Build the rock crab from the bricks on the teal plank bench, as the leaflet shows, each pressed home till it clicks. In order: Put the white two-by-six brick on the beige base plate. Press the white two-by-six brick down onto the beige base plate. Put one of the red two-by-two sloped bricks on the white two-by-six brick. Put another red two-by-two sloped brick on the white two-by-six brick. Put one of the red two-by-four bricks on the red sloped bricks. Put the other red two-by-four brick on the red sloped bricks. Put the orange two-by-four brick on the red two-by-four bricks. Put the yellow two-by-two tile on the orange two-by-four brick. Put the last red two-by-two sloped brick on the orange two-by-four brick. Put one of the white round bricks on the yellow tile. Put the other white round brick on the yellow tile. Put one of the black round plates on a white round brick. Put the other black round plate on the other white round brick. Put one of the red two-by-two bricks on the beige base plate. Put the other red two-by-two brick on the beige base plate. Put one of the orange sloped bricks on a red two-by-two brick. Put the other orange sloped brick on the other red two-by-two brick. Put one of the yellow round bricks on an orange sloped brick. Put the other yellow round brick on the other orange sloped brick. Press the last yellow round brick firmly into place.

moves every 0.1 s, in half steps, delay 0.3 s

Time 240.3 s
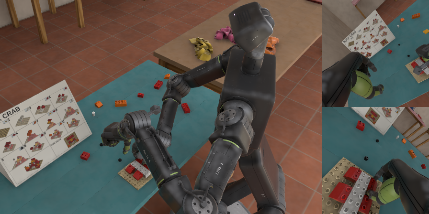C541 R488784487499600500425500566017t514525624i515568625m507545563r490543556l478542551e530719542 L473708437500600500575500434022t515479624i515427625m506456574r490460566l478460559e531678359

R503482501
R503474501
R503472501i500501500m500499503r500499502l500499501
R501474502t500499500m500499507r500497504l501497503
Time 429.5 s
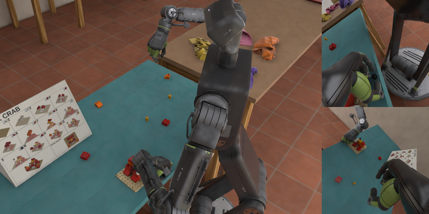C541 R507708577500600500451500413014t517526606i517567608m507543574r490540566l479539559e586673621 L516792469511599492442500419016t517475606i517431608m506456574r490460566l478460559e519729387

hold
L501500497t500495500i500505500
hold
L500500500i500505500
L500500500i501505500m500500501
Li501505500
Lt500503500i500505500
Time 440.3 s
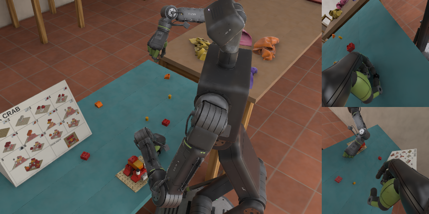C541 R507708577500600500451500413014t517526606i517567608m507543574r490540566l479539559e586672621 L509792505500600500448500414003t518467606i518441608m507456571r490460562l478460556e516743415

L502486499
L501468497t500497498m500500497r500499498l500500498
L498448492500498500500
L494432485500496500500
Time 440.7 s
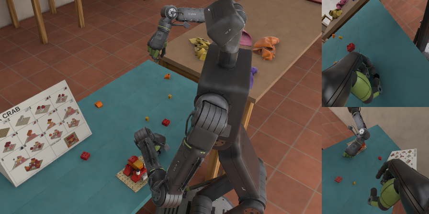C541 R507708577500600500451500413014t517526606i517567608m507543574r490540566l479539559e586672621 L510792505500600500448500414003t518467606i519442608m507456567r490459559l479459554e516743415

L484432461498492501500m500499498r500499499l500499499
L472440433498488501500
L461456412497486499500
L457470400499486498500r500499499
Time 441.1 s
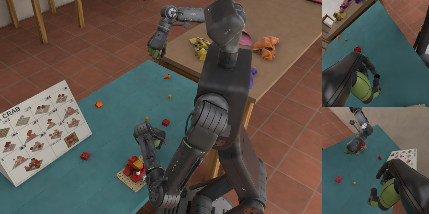C541 R507708577500600500451500413014t517526606i517567608m507543574r490540566l479539559e586672621 L508778501500600499451499413003t518467606i519442608m507456564r490459557l478459552e513740410

L461482408500486500500
L467490423498490501500
L477498447498494501500
L486504469e510490481
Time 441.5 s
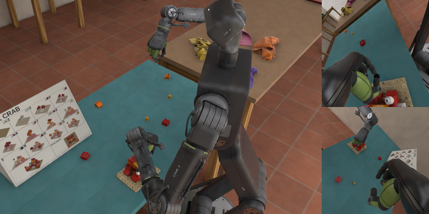C541 R507707577500600500451500413014t517526606i517567608m507543574r490540566l479539559e586672621 L499771481500600499461499408003t518467606i519442608m507455563r490457556l478458551e514730392

L495504487
hold
hold
L499506498501500497500
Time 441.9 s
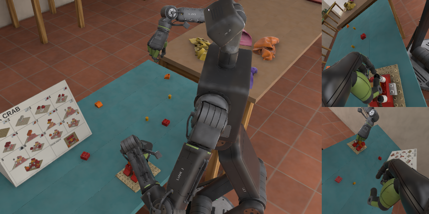C541 R507708577500600500451500413014t517526606i517567608m507543574r490540566l479539559e586673621 L495772474500600498464498407003t518467606i519442608m507455563r490457556l478458551e516727386

L498510496500502496500
L501510497
L502508499
L500508500502500499500
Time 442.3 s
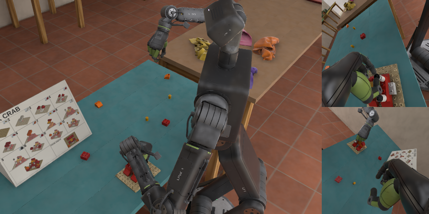C541 R507708577500600500451500413014t517526606i517567608m507543574r490540566l479539559e586673621 L495773473501600498463499407003t518467606i519442608m507455563r490457556l478458551e516727387

L498508501
L499506503
L501504502
hold
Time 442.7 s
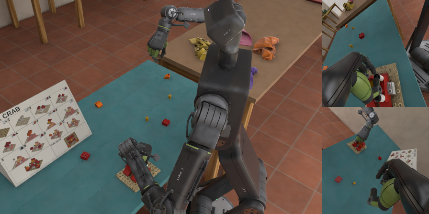C541 R507708577500600500451500413014t517526606i517567608m507543574r490540566l479539559e586673621 L495775474502600498463499407003t518467606i519442608m507455563r490457556l478458551e516727387

hold
L500500500
L501500502
L501500502
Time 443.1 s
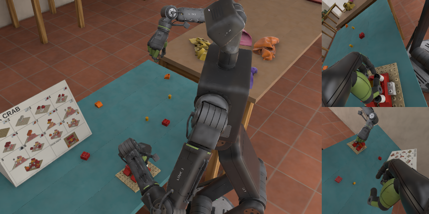C541 R507708577500600500451500413014t517526606i517567608m507543574r490540566l479539559e586673621 L494775474502600499463499407003t518467606i519442608m507455563r490457556l478458551e516728388

hold
hold
L500502500
L502506499
L501506497
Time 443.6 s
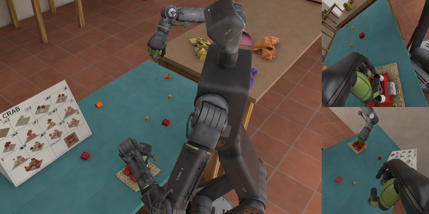C541 R507708577500600500451500413014t517526606i517567608m507543574r490540566l479539559e586673621 L494775475502600499463499407003t518467606i519442608m507455563r490457556l478458551e516728388

L501506497
hold
hold
L501506497
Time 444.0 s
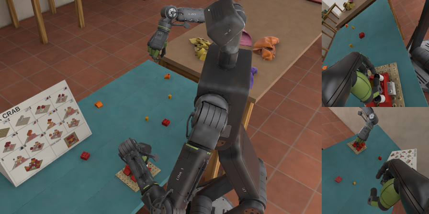C541 R507708577500600500451500413014t517526606i517567608m507543574r490540566l479539559e586673621 L494776475502600499463499407003t518467606i519442608m507455563r490457556l478458551e516728388

hold
hold
hold
L502498499t500499499i500503499
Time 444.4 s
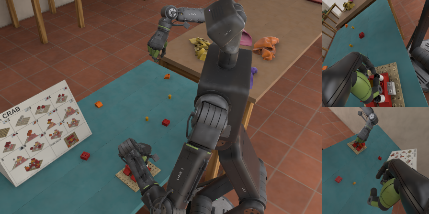C541 R507708577500600500451500413014t517526606i517567608m507543574r490540566l479539559e586673621 L494776475502600499463499407003t518467606i519441608m507455563r490457556l478458551e516728388

Lt499500500i500501500
Lt500502500i500498500
Lt500505501i500495500
L502496499t500507501i499492500m500501503r500501502l500501501
L502490499t500504500m500501506r500503503l500501504
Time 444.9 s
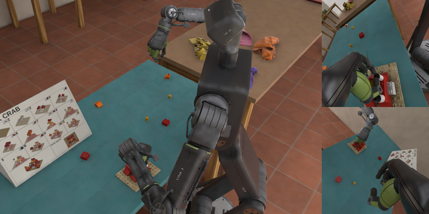C541 R507708577500600500451500413014t517526606i517567608m507543574r490540566l479539559e586673621 L494776475502600498463499407004t518467606i518441608m507455563r490457556l478458551e516728388

L502478499m500500507r500502506l500501503
L502470499m500500506r500501504l501501506
L502468499m500500505r500500503l501501504
L501470497m500500504r500500502l501501504
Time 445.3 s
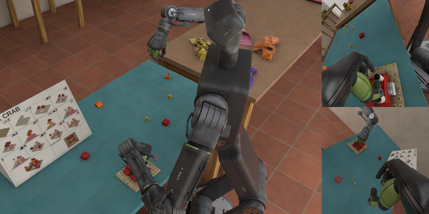C541 R507708577500600500451500413014t517526606i517567608m507543574r490540566l479539559e586673621 L494775475502600498463499407013t518473607i518434608m507456566r490459558l478459553e516728388

L501480497r500500502
Lr500500502
Lr500500502
Lr500500502
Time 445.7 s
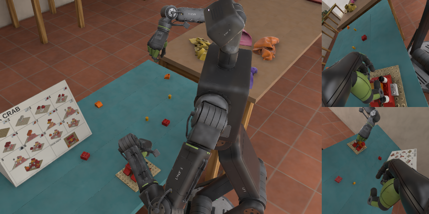C541 R507708577500600500451500413014t517526606i517567608m507543574r490540566l479539559e586673621 L495769475502600499463499407013t518473606i517433608m507456573r490460563l479461558e514727388

hold
Lt500503505i499496506
Lt500513514i497485515
Lt499527518i497471516
Lt500531512i499468508
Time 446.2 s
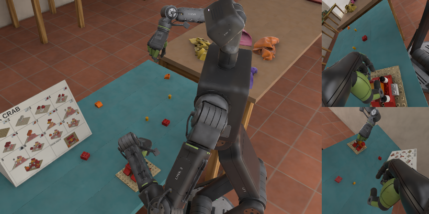C541 R507708577500600500451500413014t517526606i517567608m507543574r490540566l479539559e586673621 L494768475502600498463499407014t518473607i517432609m507456574r490460566l479461559e514726388

Lt499525503i501479501
Lt498513499i501491499
Lt498507499
Li500499500
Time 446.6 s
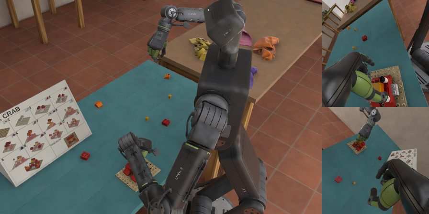C541 R507708577500600500451500413014t517526606i517567608m507543574r490540566l479539559e586673621 L494768475502600498463499407059t517502625i514400625m507456574r490460566l479461559e514726388

L502496499t499491501i500505502
L502488504t499487501i500511501
L505478513t500486501i500513501
L514480536500502500500i500512500
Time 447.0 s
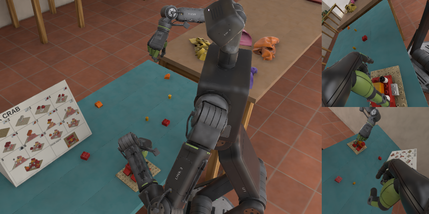C541 R507708577500600500451500413014t517526606i517567608m507543574r490540566l479539559e586673621 L494768475502600498463499407071t516512623i515395624m507456574r490460566l479461559e514726388

L521490561500504500500i500512500
L527496587500506500500i500513500
L531500603501506502500t500498498i500506500
L535504610501508502500t500491499i500505500
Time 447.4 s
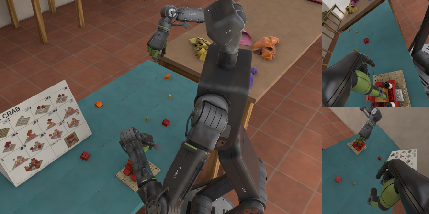C541 R507707577500600500451500413014t517526606i517567608m507543574r490540566l479539559e586673621 L496765481502600499462499408047t516496627i515410625m507456574r490460566l479461559e512728391

L536506610503508501500t500489500i500503500
L536506610503508501500t500498500i500505500
L535506608503510501500t500495500i501509499m500500497r500500498l500500498e497520612
L534506609503510501500t499500500i500501500m499500500r499500500l500500501e502512612
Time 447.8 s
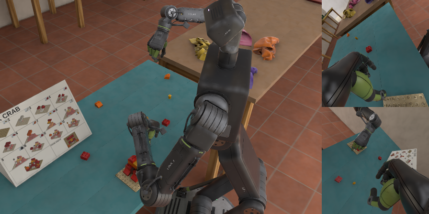C541 R507708577500600500451500413014t517526606i517567608m507543574r490540566l479539559e586673621 L503766504502600498457499410037t515490624i515420625m507456574r490460566l479461559e506737411

L535506610503508501500t500494500i500503500m499500500r500500499l500500499e504502608
L535508610502508504500t500498500i499495500m500500502r500500501l500500501e508494606
L534512604501508502500i500497500e500484597
L529518591503506501500e486472577
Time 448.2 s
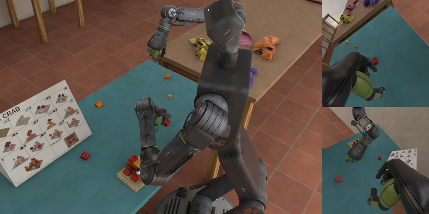C541 R507708577500600500451500413014t517526606i517567608m507543574r490540566l479539559e586673621 L511768529501600499450500413030t515486624i515426625m506456573r490460565l479461559e505741436

L522524569e479468556
L513528538e480476531
L504528512e483486506
L501518497502500499500e490494498
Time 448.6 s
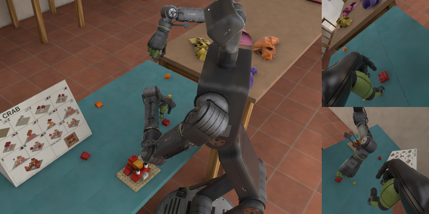C541 R507708577500600500451500413014t517526606i517567608m507543574r490540566l479539559e586673621 L517772551500600499446499416029t515484624i515423625m506456574r490460566l479461559e504737457

hold
hold
hold
L500508500
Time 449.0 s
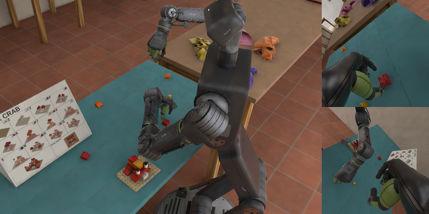C541 R507708577500600500451500413014t517526606i517567608m507543574r490540566l479539559e586673621 L519777554500600499445500416029t515484624i515423625m506456574r490460566l479461559e501733461

L498520501503500501500e496496500
L498530501e489490501
L497534499e488488502
L499528498500498500500e491492505
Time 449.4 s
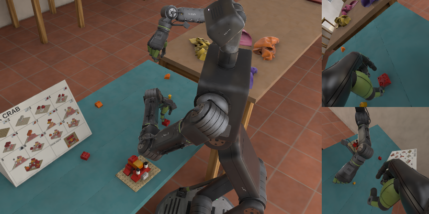C541 R507708577500600500451500413014t517526606i517567608m507543574r490540566l479539559e586673621 L518779555500600500445500416029t515484624i515423625m506456574r490460566l479461559e501733461

L501518497e493494504
L501508497
hold
hold
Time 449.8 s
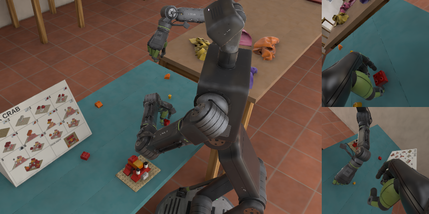C541 R507708577500600500451500413014t517526606i517567608m507543574r490540566l479539559e586673621 L518786555500600500446500416029t515484624i515423625m506456574r490460566l479461559e498731461

hold
L502498499t500495500i500504500
L504500500e493492508
Lt500495500i500504500
Lt500496500i500504500
L501496497t500496500i500504500
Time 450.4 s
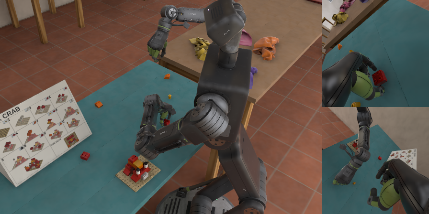C541 R507708577500600500451500413014t517526606i517567608m507543574r490540566l479539559e586673621 L518786555500600500446500416028t515483624i515424625m506456574r490460566l479461559e498731461

Lt500496500i500504500
Lt500496500i500504500
Lt500496500i500504500
Lt500499500i500501500
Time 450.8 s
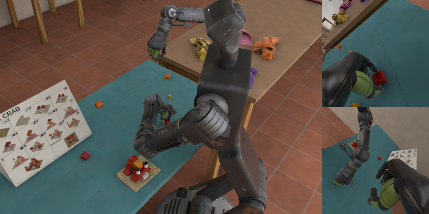C541 R507708577500600500451500413014t517526606i517567608m507543574r490540566l479539559e586673621 L518786555500600500446500416020t515477624i515429625m506456574r490460566l479461559e497730461

Lt500493498i500507498m500500499r500500499l500500499
L500498496t501487496i502513496m500500497r500500497l501500497
L498494483500502500500t501483495i502516495
L497488468i502515496m500500497r500500497
L493482443500502500500i502515496m500500497r500500497l501500498
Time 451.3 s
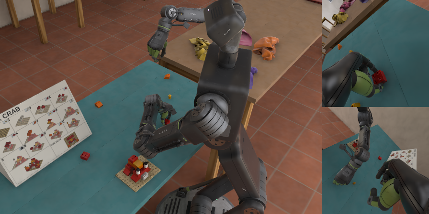C541 R507708577500600500451500413014t517526606i517567608m507543574r490540566l479539559e586673621 L518786555500600500446500416016t515475625i515431625m506456574r490460566l479461559e497730461

L489476422500504500500m500500497l501500498
L485472402499506498500m500500497r500500497l500500498
L485468388499506498500m500500497r500500497l500500498
L485466384500506500500
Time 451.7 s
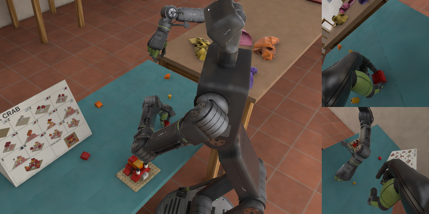C541 R507708577500600500451500413014t517526606i517567608m507543574r490540566l479539559e586673621 L517784548500600500445500416014t515474624i516432625m507456570r490460562l479461556e495730454

L483464385500508500500m500500497r500499498l500499498
L483464385497508499500
L484466382497508499500
L484468382499508498500t502484496m500499498r499499499l500499499
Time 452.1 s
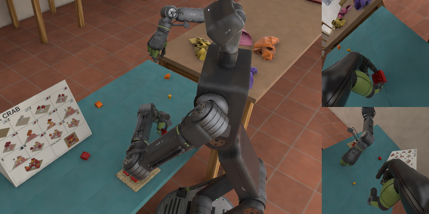C541 R507708577500600500451500413014t517526606i517567608m507543574r490540566l479539559e586673621 L513777525500600501442501419014t515474624i516432625m507456566r491460559l479461554e489728432

L483474385499508498500
L483486389499508498500
L486502399r500499499l500499499
L491528430498504501500e524474447
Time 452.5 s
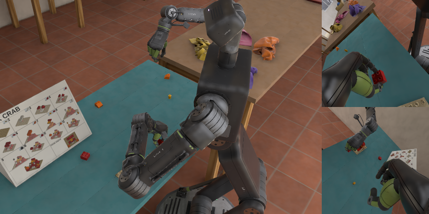C541 R507708577500600500451500413014t517526606i517567608m507543574r490540566l479539559e586673621 L509770500500600501437501422014t515473624i516432625m507456564r490459557l479460552e489720408

L494548463498504501500
L498548483
L501538493
L502520499
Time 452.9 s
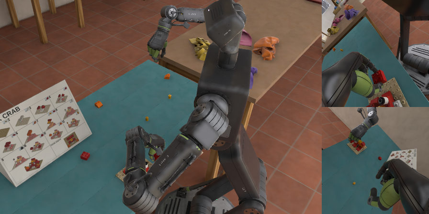C541 R507707577500600500451500413014t517526606i517567608m507543574r490540566l479539559e586672621 L506772479500600500433500425015t515473624i516432625m507455563r490458556l478458551e496712390

hold
hold
L501498497
hold
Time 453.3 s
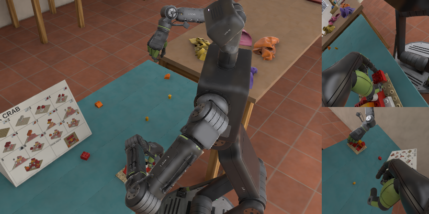C541 R507708577500600500451500413014t517526606i517567608m507543574r490540566l479539559e586672621 L506779478500600500433500426015t515473624i516432625m507455563r490458556l478458551e497714390

L503504496502498499500
L504510495503496501500
L504510495503496501500
L504508498
L500510500
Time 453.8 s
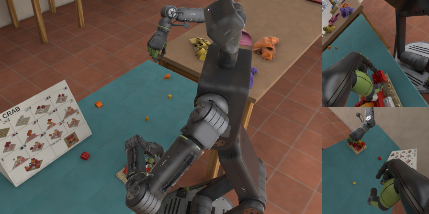C541 R507708577500600500451500413014t517526606i517567608m507543574r490540566l479539559e586672621 L506780477501600500434501425015t515473624i516432625m507455563r490458556l478458551e497714389

L498508501
L500506500
L502506499
hold
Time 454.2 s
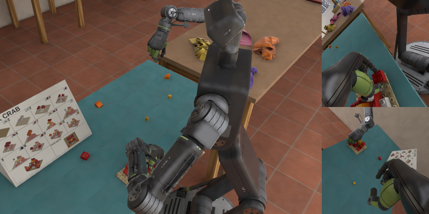C541 R507708577500600500451500413014t517526606i517567608m507543574r490540566l479539559e586672621 L506782477500600501435501424015t515473624i516432625m507455563r490458556l478458551e498714389

hold
hold
L501504497t503481495i502519495r500499500
L501514497t503480494i502519494
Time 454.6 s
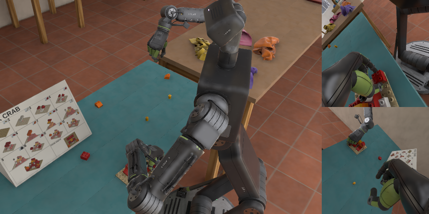C541 R507708577500600500451500413014t517526606i517567608m507543574r490540566l479539559e586672621 L506784477500600501435501424015t515473624i516432625m507455563r490458556l478458551e498715390

L501520497i502520494
L500518496
hold
Li503519494
hold
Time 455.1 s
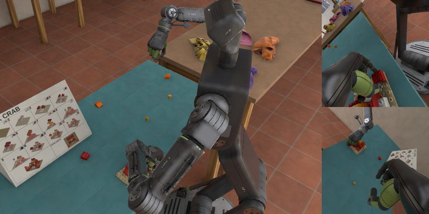C541 R507707577500600500451500413014t517526606i517567608m507543574r490540566l479539559e586672621 L506785478500600502435501424014t516473624i516433625m507455563r490457556l478458551e498716390

hold
L501498497500500500500t501490498i501510498
L502498499t499500500i499500500
Lt500502500i500498500
Lt500504500i500496500
Lt500504500i500496500
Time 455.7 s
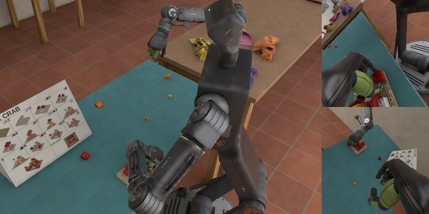C541 R507708577500600500451500413014t517526606i517567608m507543574r490540566l479539559e586672621 L506785477500600502434501424015t516474624i516433625m507455563r490457556l478458551e498715390

hold
Lt500503500m500501505r500502503l500501501
L501496497t500505500i500496500m500502507r500502506l501502505
L501482497i500495500m500502508r500502506l500502504
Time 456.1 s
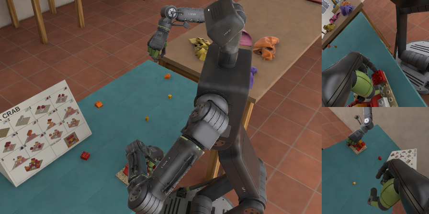C541 R507708577500600500451500413014t517526606i517567608m507543574r490540566l479539559e586672621 L506785478500600502435501424021t515478624i515429625m507455563r490457556l478458551e498716390

L501462497500498500500m500500506r500500503l501502504
L499436498500488500500t500502500m500500504r500500502l501502503
L496416500500476500500r500500502
L473412505500462500500l500500502
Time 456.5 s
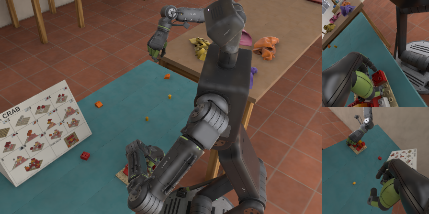C541 R507708577500600500451500413014t517526606i517567608m507543574r490540566l479539559e586672621 L506782478500600502435502424027t515483624i515424625m507457571r490460562l478460555e498714389

L444424509500450500500m500500501r500500502
L412450516500438500500r500500502
L391478520499430498500l500499501
L384498524499424498500
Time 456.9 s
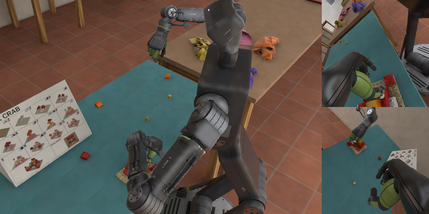C541 R507708577500600500451500413014t517526606i517567608m507543574r490540566l479539559e586672621 L503767478500600502449501414029t515484624i515422625m507457573r490460564l479462558e498709385

L386510523500422500500l500500501
L390514523501422502500
L389516521500422500500
L388516522500422500500
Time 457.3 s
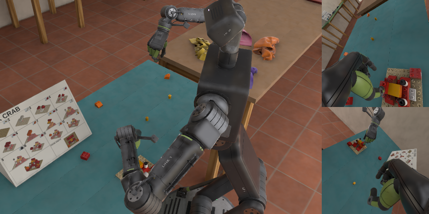C541 R507708577500600500451500413014t517526606i517567608m507543574r490540566l479539559e586672621 L478761483500600500505500400029t515484624i515422625m507457574r490460566l479461559e496709387

L386518523498424501500
L381522523498426501500
L381524523499430503500e473528588
L396528520499442503500
